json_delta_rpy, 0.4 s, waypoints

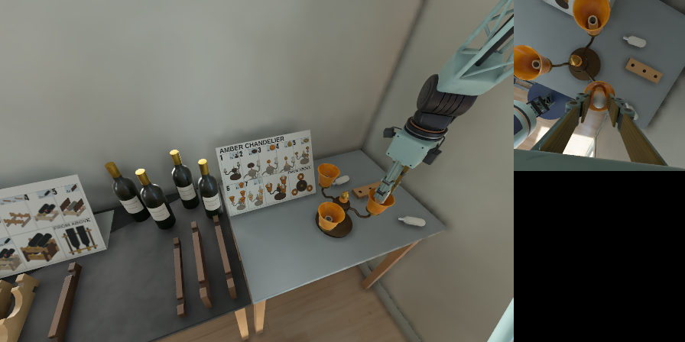R 642 -54 228, 0 -1 -100, 79 -61 1, 41. Base. Camera 59 234 780, 69 20 -69, 28 -96 0

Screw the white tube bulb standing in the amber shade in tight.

{"arm": {"position": {"x": 0.2, "y": -0.5, "z": -0.2}, "rotation": {"roll": 0.1, "pitch": 0.1, "yaw": 37.6}}, "base": {"forward": 0.0, "left": 0.1, "turn_left": 0.0}}
